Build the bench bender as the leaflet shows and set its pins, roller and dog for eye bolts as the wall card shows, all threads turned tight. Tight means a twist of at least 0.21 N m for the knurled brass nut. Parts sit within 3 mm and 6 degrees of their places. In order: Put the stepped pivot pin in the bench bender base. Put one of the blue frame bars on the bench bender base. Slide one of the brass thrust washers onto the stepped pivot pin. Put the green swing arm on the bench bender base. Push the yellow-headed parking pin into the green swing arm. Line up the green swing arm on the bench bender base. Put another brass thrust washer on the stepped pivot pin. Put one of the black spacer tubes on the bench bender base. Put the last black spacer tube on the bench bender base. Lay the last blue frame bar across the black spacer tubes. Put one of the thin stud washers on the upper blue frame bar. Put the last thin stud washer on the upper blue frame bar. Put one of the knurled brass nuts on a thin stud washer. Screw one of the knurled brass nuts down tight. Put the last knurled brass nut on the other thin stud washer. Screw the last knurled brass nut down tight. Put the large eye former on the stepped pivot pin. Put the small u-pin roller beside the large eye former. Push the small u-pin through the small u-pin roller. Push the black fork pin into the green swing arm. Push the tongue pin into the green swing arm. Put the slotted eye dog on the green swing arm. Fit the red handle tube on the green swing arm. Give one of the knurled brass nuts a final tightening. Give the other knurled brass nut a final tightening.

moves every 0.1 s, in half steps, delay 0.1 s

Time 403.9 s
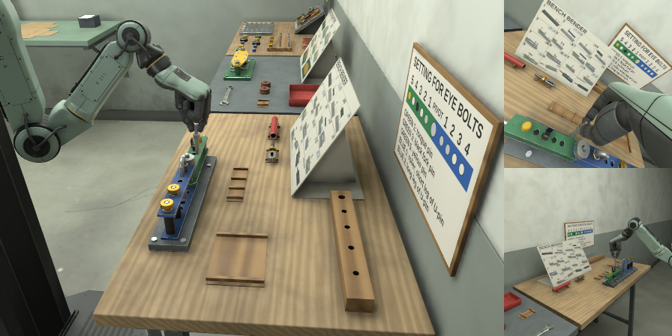C530 R455613498501600500598499479000t520546648i522566650m508554576r487552568e362611478

R494516506
hold
R500502500
hold
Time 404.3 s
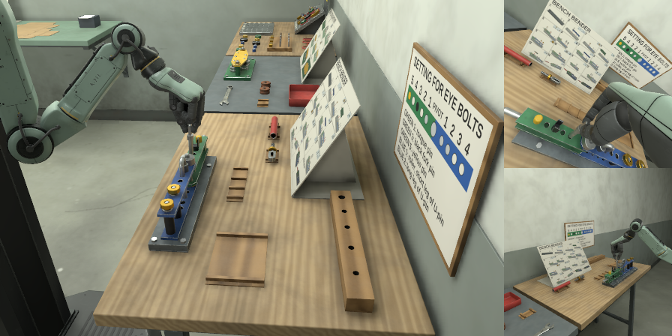C530 R454615500500600500598500479000t520546648i522566650m508554576r487552568e360611477

hold
hold
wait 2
R497502499501498496500
R497506497499496492500
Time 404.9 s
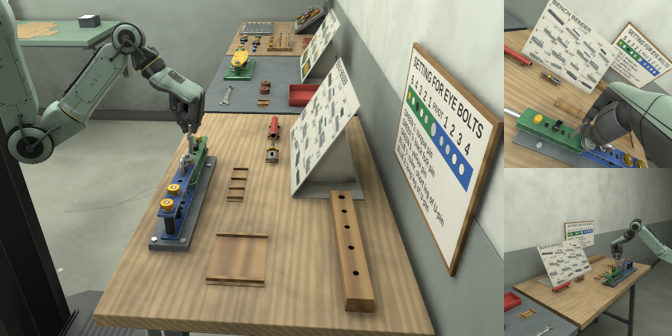C530 R454615500501600500598499479000t520546648i522566650m508554576r487552568e360611477

R497510497
R497512499
R500512500
R502510499
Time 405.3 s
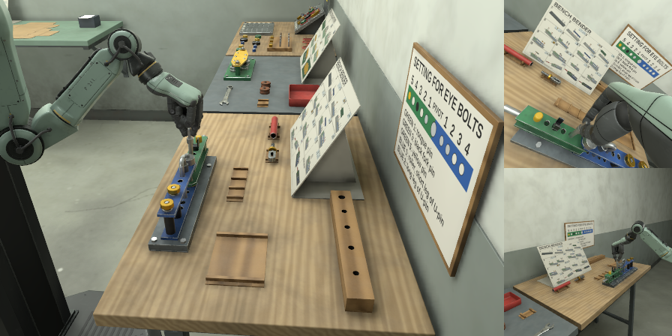C530 R453617499504600500598496481000t520546648i522567650m508554576r487552568e355611475

R500512500t503512496
R498514501
hold
R499510498
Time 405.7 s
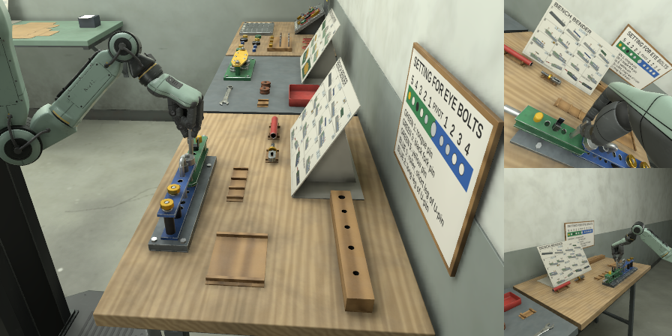C530 R453618499504600500598496481000t520547648i522567650m508554576r487552568e355611475

hold
hold
R500500500500500500500
R500492500501502497500
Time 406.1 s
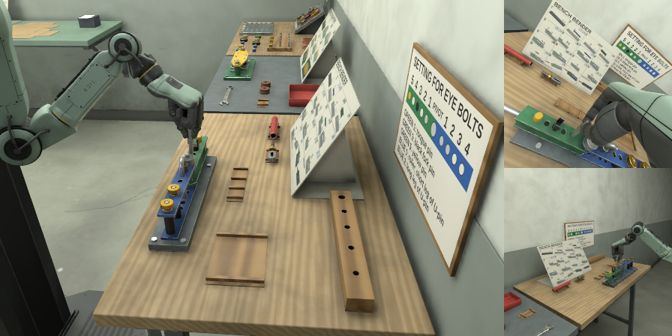C530 R453618499504600500598496481000t520546648i522567650m508554576r487552568e354611475

R497490499501502496500
R497492499501502496500
R498494501501502496500
hold
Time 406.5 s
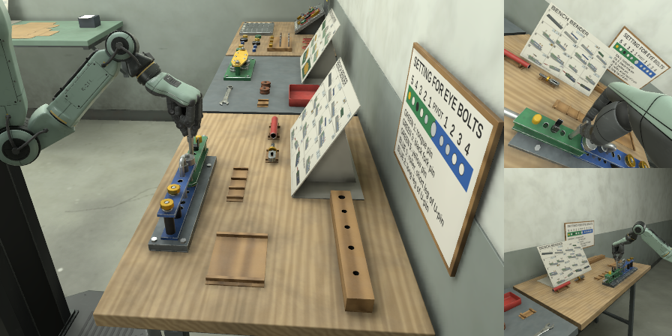C530 R453617499508600501598493479000t520546648i522567650m508554576r487552568e353611474

R500500500
hold
hold
hold
R499504498
